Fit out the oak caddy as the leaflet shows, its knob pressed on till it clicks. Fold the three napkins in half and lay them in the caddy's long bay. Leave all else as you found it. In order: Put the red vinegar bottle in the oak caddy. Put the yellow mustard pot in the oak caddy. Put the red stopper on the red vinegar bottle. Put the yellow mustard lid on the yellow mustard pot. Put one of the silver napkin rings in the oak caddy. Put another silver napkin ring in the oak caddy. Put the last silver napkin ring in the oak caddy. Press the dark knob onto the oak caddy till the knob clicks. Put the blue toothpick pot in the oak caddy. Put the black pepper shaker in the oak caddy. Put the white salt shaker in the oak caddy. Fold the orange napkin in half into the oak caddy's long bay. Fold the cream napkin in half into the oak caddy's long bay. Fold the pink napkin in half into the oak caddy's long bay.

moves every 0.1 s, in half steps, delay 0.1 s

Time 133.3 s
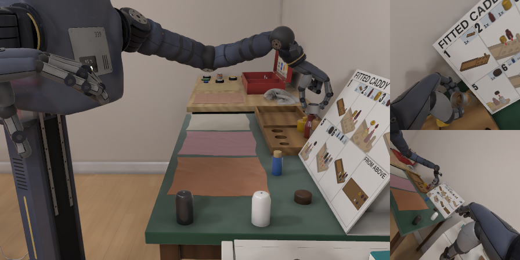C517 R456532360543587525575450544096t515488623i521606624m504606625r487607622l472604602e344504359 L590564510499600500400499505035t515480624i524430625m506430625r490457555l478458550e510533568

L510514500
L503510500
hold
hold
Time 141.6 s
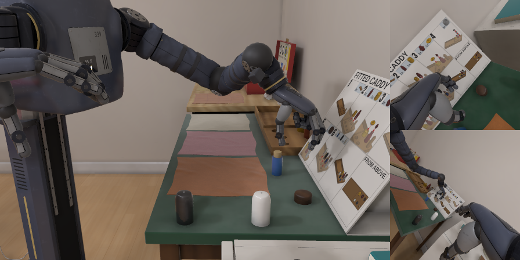C517 R456532360543587525575450544096t515488623i521606624m504606625r487607622l472604602e344504359 L559572445500600501406499535052t515487625i523420626m506420625r490460566l479461559e520548531

L500548443500506500500
L506562458
L510570470
L509566481e489518488
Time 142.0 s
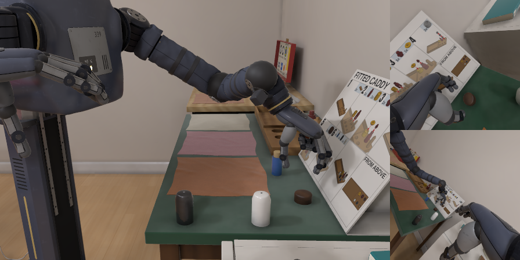C517 R456532360543587525575450544096t515488623i521606624m504606625r487607622l472604602e344504359 L560583434499600501408499538052t515487625i523420626m506420625r490460566l479461559e518551521

L506558488e491514494
L504548495
L502538499
L500526500
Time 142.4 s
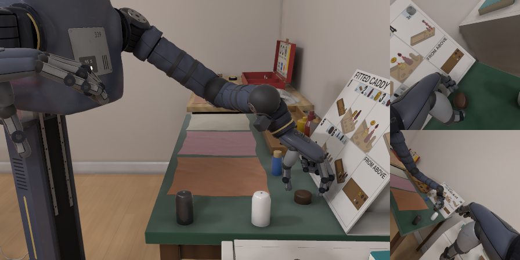C517 R456532360543587525575450544096t515488623i521606624m504606625r487607622l472604602e344504359 L561595432499600501408499538052t515487625i523420626m506420625r490460566l479461559e516555518

L498516501
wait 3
L500500500
hold
hold
Lt500495500i500505500m500505500
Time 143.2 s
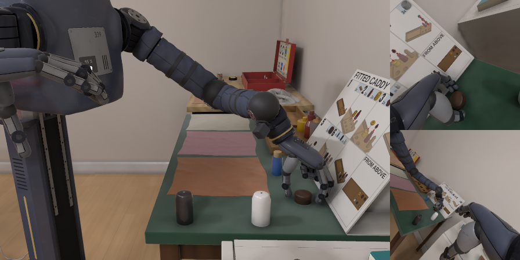C517 R456532360543587525575450544096t515488623i521606624m504606625r487607622l472604602e344504359 L561598432500600501408499538052t515487625i523420626m506420625r490460566l479461559e515556519

hold
Lt500495500i500505500m500505500
Lt500495500i500506500m500505500
Lt500496500i500506500m500505500
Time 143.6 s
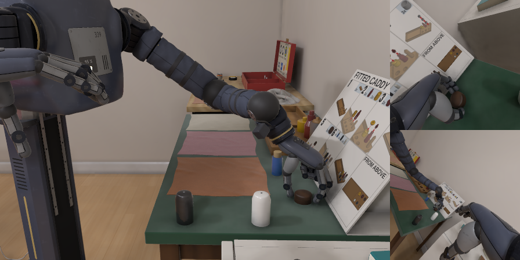C517 R456532360543587525575450544096t515488623i521606624m504606625r487607622l472604602e344504359 L561598432500600501408499538042t515482625i523425626m506425625r490460566l479461559e515556519

Lt500496500i500506500m500505500
Lt500500499i500501500m500505500
Lt500499500i500502500m500501500
Lt501484497i499509498m500506498r500500499l500500499
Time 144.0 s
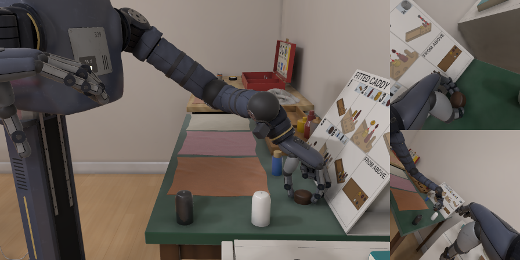C517 R456532360543587525575450544096t515488623i521606624m504606625r487607622l472604602e344504359 L561598432500600501408499538037t515481624i524429626m506430626r490460566l479461559e515556518

Lt503469492i499515496m499512495r500500497l500500497
Lt503470491m499513495
Lt503470490i498517495m499514494r500500497
Lt503470490m500515494r500500497l501499498
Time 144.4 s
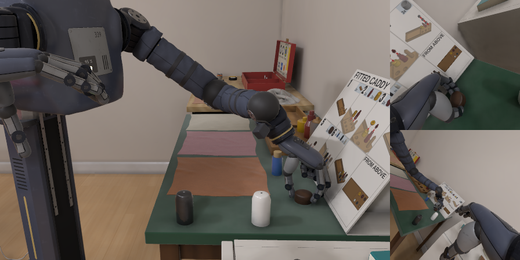C517 R456532360543587525575450544096t515488623i521606624m504606625r487607622l472604602e344504359 L561598432500600501408499538032t515478624i524431626m506431625r490460563l479460557e515556518

Lt503469490i497518495l501499498
Lr500500497l500499498
Lt503468489m500516494r500500497l500500498
Lt504467488i497518494l500500498
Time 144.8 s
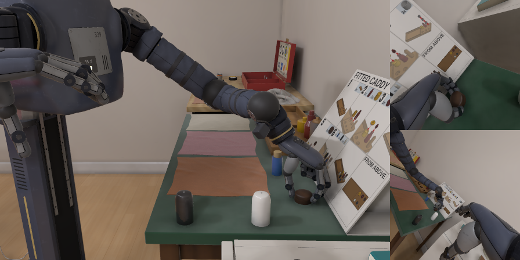C517 R456532360543587525575450544096t515488623i521606624m504606625r487607622l472604602e344504359 L561598432500600501408499538032t515478624i524431626m506431625r490460560l479459554e515556518

L500496500t504466488i497519494r500499498l500499498
L500492500t504465488m499517494r500499498l500499498
L500482500t504464487
L498470501i498520493m500517493r499499499
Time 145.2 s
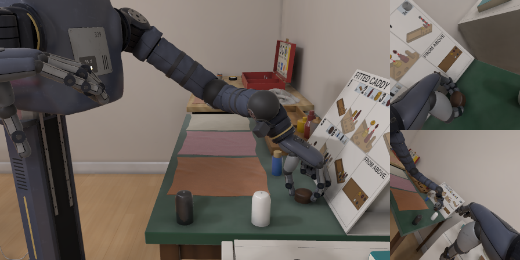C517 R456532360543587525575450544096t515488623i521606624m504606625r487607622l472604602e344504359 L561597432500600501408499538032t515478624i524431626m506431625r490459557l478459552e515556518

L498458501t504463486m500518493
L496446501t504462485i497521493r500498499
L498436507
L499428516t505461484m500519492e520470510
